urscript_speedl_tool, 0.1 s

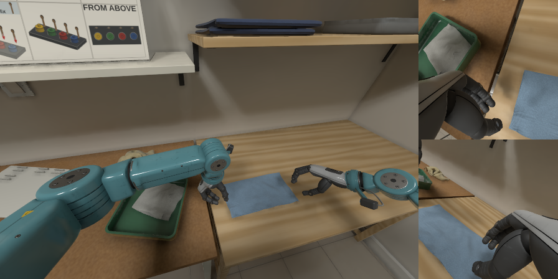R 341 459 304, -38 92 6, -44 -24 87, 35, tips 15 22 124, 21 71 125, 4 72 126. L 40 468 260, 54 82 -16, 79 -57 -24, 23, tips 15 -28 124, 21 -65 125, 4 -66 125. Base. Head -12 38. Camera 551, 0 62 79, 100 0 0

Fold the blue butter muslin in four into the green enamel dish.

speedl(in_tool([0.010, 0.000, -0.002, 0.04, -0.02, -0.06]), a=5) # right
rq_move(111) # right
set_thumb([0.000, -0.014, 0.000]) # right
set_index([0.000, 0.012, 0.000]) # right
set_middle([0.000, 0.018, 0.000]) # right
speedl(in_tool([0.011, 0.002, -0.012, 0.07, -0.02, 0.16]), a=5) # left
rq_move(125) # left
set_thumb([0.000, 0.045, 0.000]) # left
set_index([0.000, -0.046, 0.000]) # left
set_middle([0.000, -0.041, 0.001]) # left
set_base([0.000, 0.000, 0.00])
set_head([0.00, 0.00])
